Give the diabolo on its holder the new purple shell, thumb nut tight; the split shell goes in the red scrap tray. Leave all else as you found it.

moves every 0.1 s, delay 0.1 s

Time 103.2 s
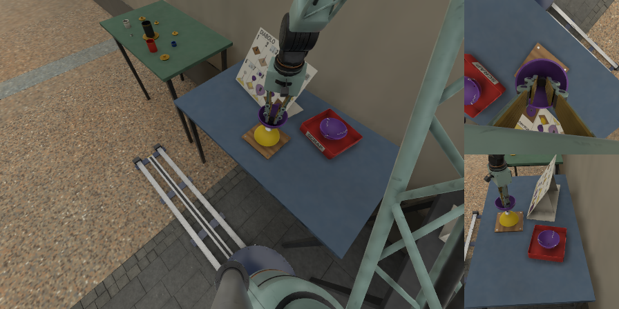C561 R544649384499600500409499542023e545471312

R500501500500541499500
R500501500499542500500
R501501500499542500500
R500501500500542500500
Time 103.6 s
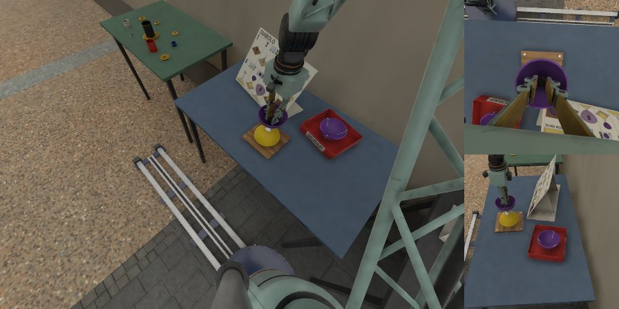C561 R544649384499600500451500587023e545471313

R500501499500541499500
R500501499500541500500
R500501500499542500500
R500501500499542500500
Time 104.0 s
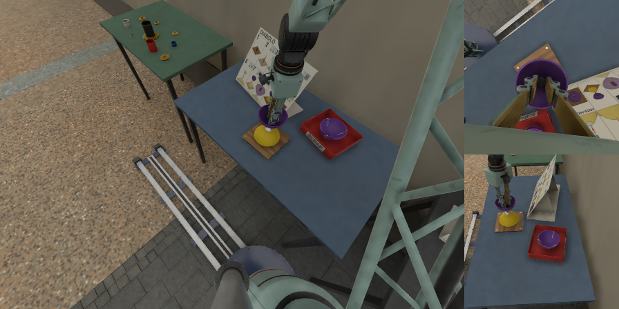C561 R544649384500600501512500599023e545471312

R500501500499542500500
R500501500500542500500
R500501500500541500500
R500501500500541500500
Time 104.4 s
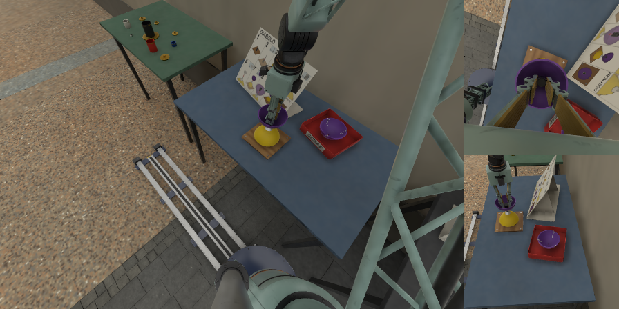C561 R544649384500600500568500574023e545471312

R500501500500542500500
R500501500500542500500
R500501500500534500500
R500501500500517500500
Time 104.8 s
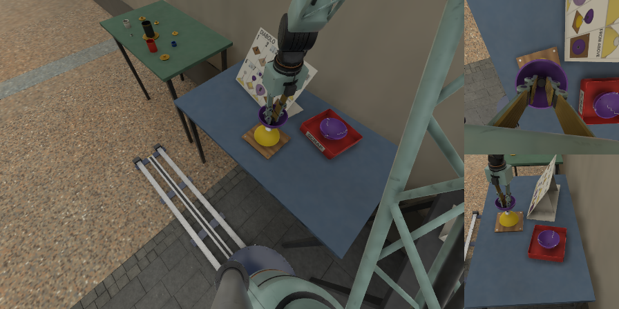C561 R544649384500600500597500524023e545471313

hold
R500501500500500500500
hold
R500501500500500500511
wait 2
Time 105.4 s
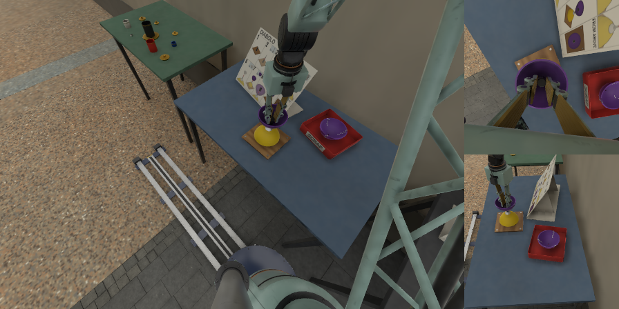C561 R544649384500600500598500520023e545471312

hold
hold
hold
R500499500500492500500
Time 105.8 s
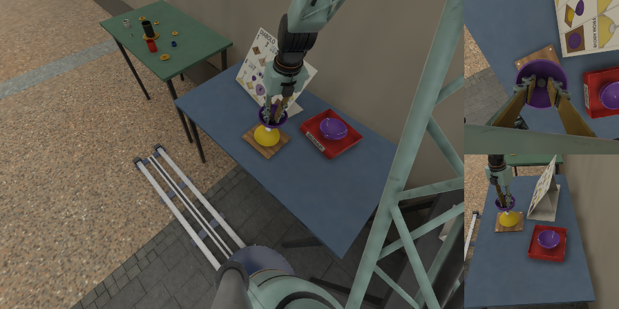C561 R544650384500600500598500520035e545471313

R500499500500476500500
R500500500500464500500
R500500500500460500500
R500500500500460500500
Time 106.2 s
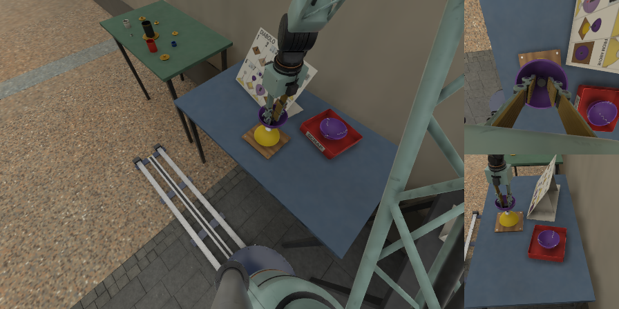C561 R544649384500600500579500561035e545471312

R500500500500460500500
R500500500500460500500
R500500500499460500500
R500499500500460500500
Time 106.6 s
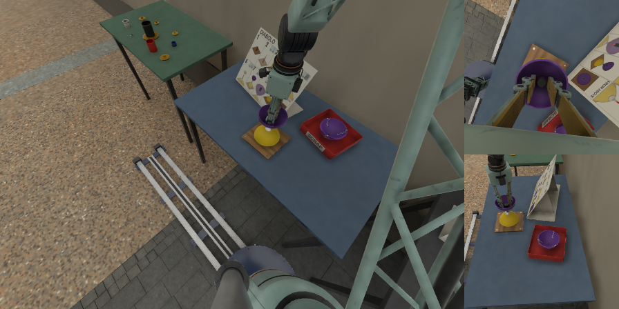C561 R544649384500600500530500595035e545471313

R500500500500460500500
R500500500500460500500
R500500501500460500500
R500500500500460500500
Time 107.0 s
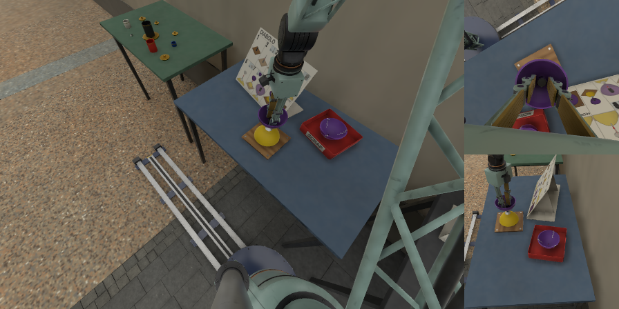C561 R543649384500600500478500598035e545471312

R500499499500461500500
R500500500500460500500
R500500500499460500500
R500500500499460500500
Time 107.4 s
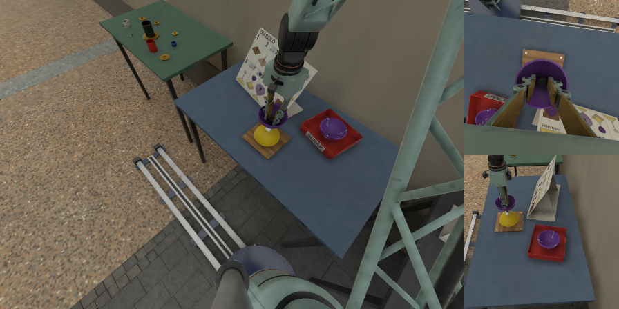C561 R544649384500600500422500562035e545471312

R500500500500460500500
R501500500500460500500
R500500500500461500500
R500500500500461500500
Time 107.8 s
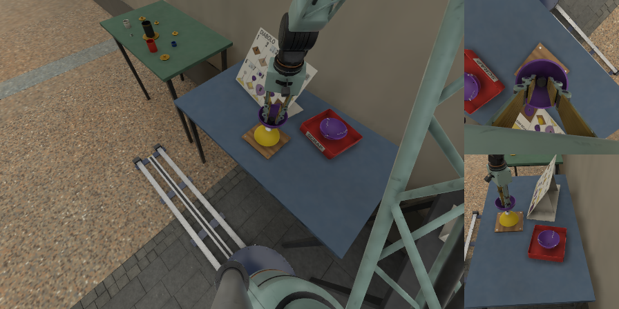C561 R544649384500600500400500508035e545471312

R500499500500460500500
R500499500500460500500
R500500500500466500500
R500500500500482500500
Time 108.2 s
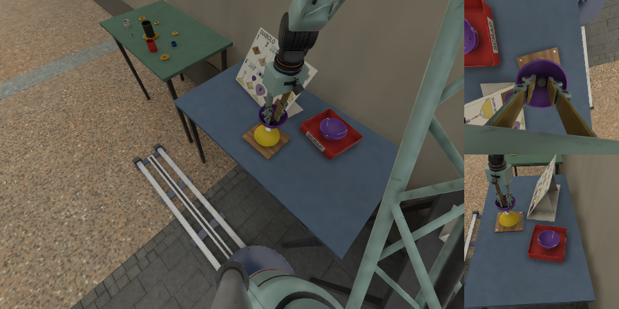C561 R544649384500600500412500453035e545471312

R500500500500495500500
hold
hold
R500500500500500500465
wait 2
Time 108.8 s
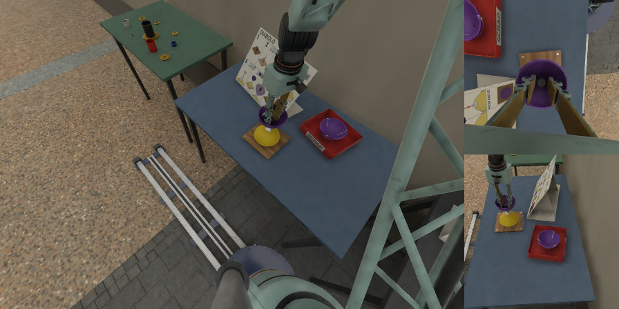C561 R544649384500600500414500448035e545471312

hold
hold
hold
R500500500500507500500
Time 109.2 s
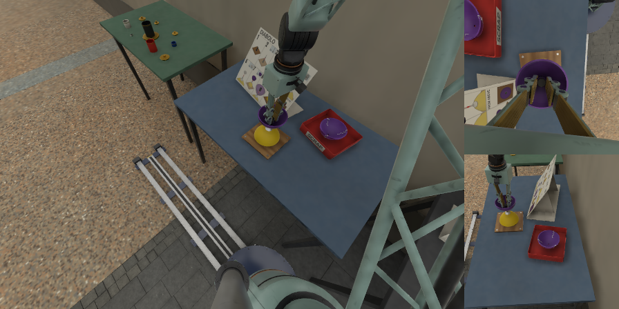C561 R544649384500600500414500448024e545471312

R500500500500522500500
R500500500500535500500
R500500500500540500500
R500500500500540500500
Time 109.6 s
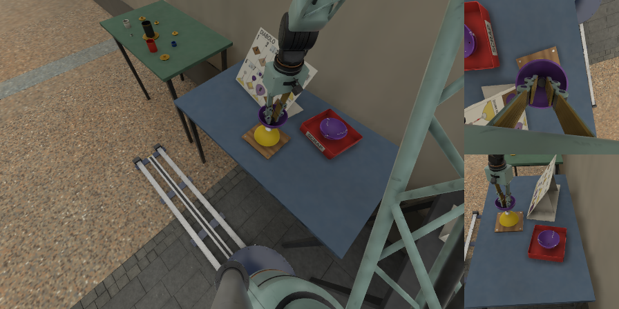C561 R544649384500600500401500483024e545471312

R500500500500540500500
R500500500500538500500
R501500500500529500500
R501500500500519500500
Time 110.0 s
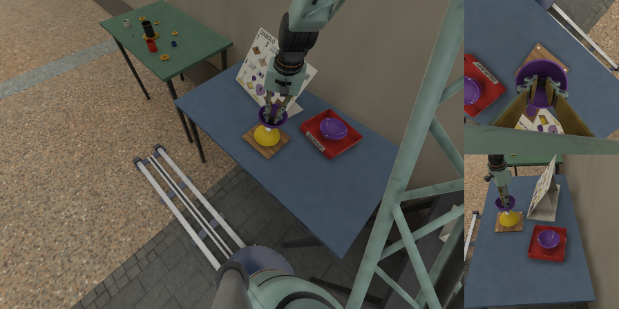C561 R543649384500600500408500539024e545470312

R500500500500514500500
R500500500500513499500
R500500500500513499500
R501500500500514500500
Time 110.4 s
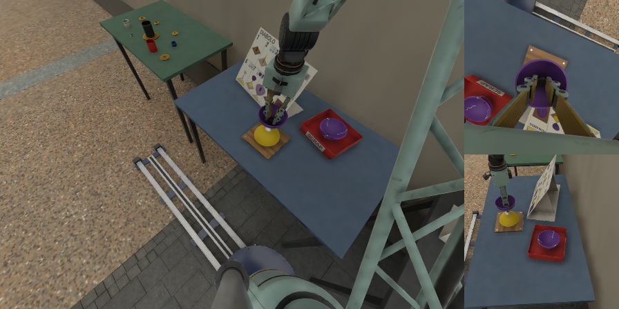C561 R544649384500600500419500558024e545470312

R501500500500523500500
R500500500500533500500
R500500500500539499500
R500501500500540500500
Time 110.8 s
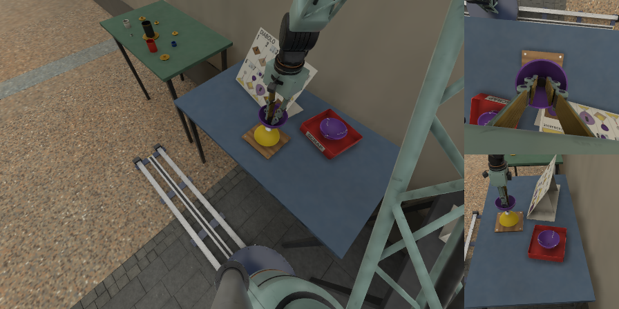C561 R544649384500600500447500585024e545470312

R501501500500540500500
R500500500500500500500
hold
hold
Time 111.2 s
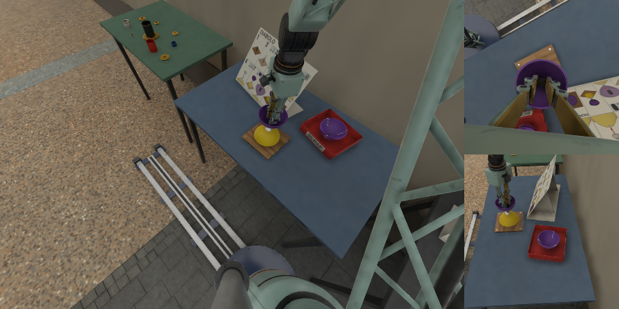C561 R543649384500600500469500595024e545470312

hold
hold
R500500500500501500500
R500500500500509500500
R500500500500518500500
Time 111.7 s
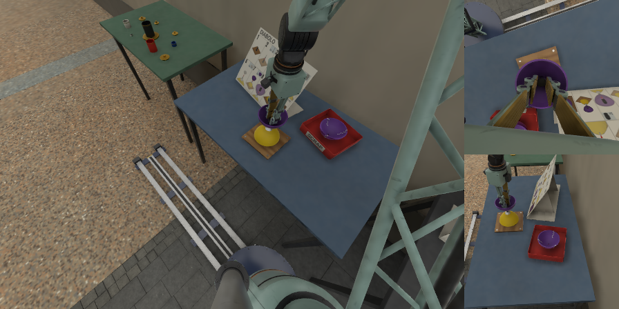C561 R543649384500600500472500596024e545470312

R500500500500523500500
R500500500500524500500
R500500500500524500500
R500500500500524500500
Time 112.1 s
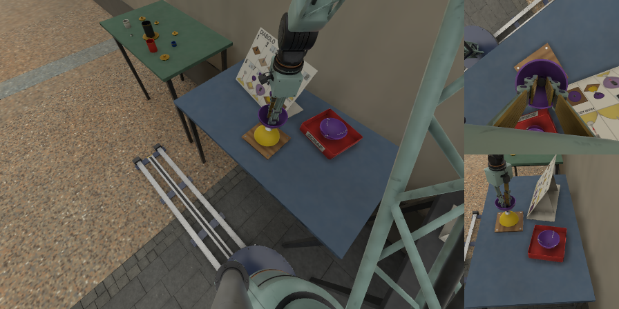C561 R543649384500600500505500600024e545470312

R500500500500525500500
R500500500500525500500
R500500500500524500500
R500500500500524500500
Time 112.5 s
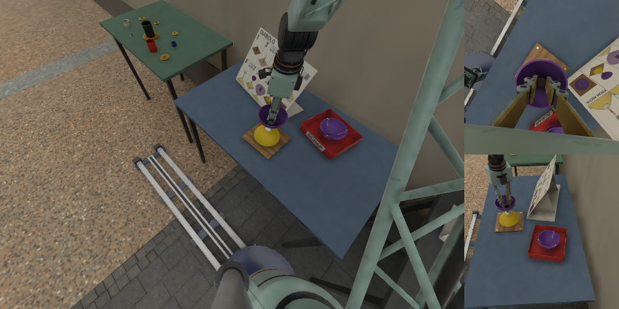C561 R543649384500600500539500592024e545471312

R500500500500524500500
R500500500500522500500
R500500500501514500500
hold
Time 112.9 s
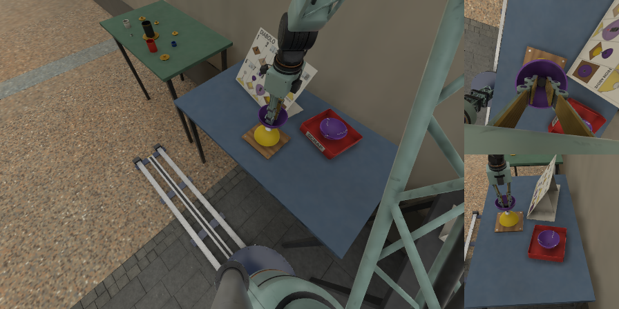C561 R543649384500600500563500577024e545470312

R500500500500502500500
hold
R500500500500502500500
R500500500500502500517
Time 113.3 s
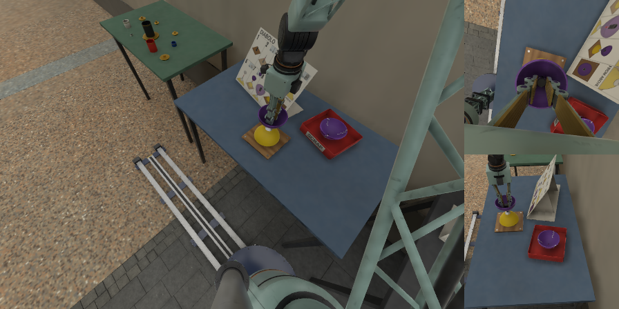C561 R543649384500600500564500577024e545470312

hold
hold
hold
R500498500
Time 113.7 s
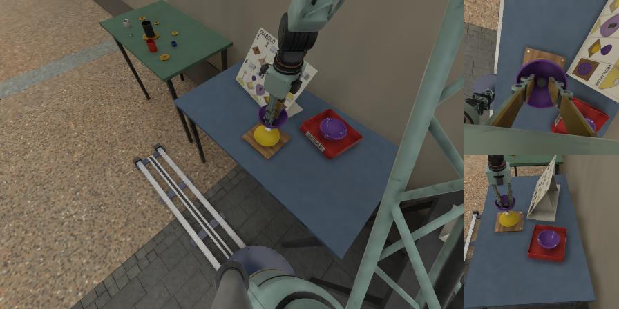C561 R543649384500600500565500576041e544470312

R500489500
R500479500
R500468499
R500461500500500500540
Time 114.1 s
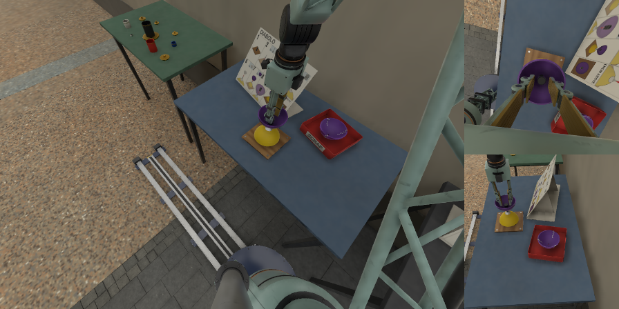C561 R543641384500600501565499576041e545466307

R500455500499500500540
R500456500499500500540
R500472500499500500540
R500490500499500500540
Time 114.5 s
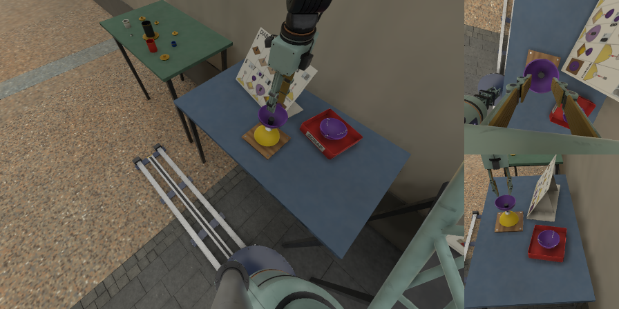C561 R543624384500600501565499576072e545459297

R500501501499500500540
R500501500499500500533
hold
hold
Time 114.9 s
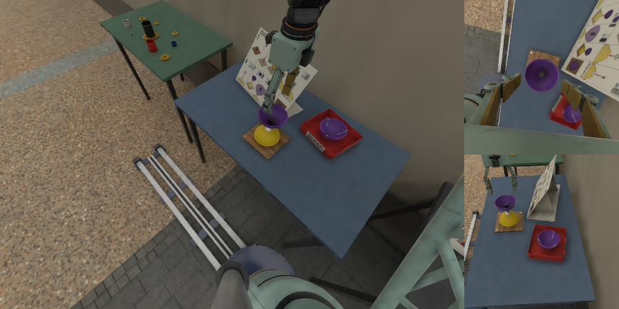C561 R543624384500600500565500576120e545459297

hold
hold
hold
hold
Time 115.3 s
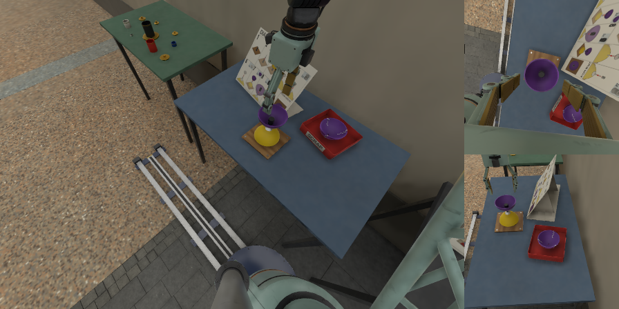C561 R543624384500600500565500576120e545459297

hold
hold
hold
hold
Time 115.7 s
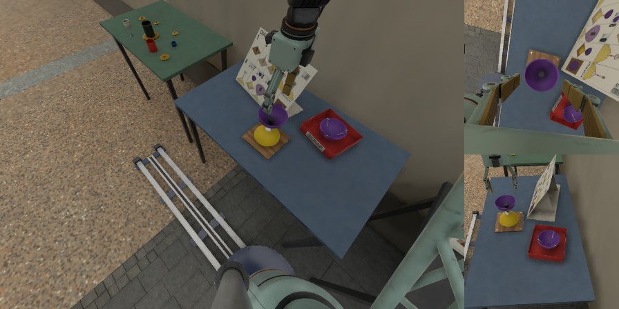C561 R543624384500600500565500576120e545459297

done
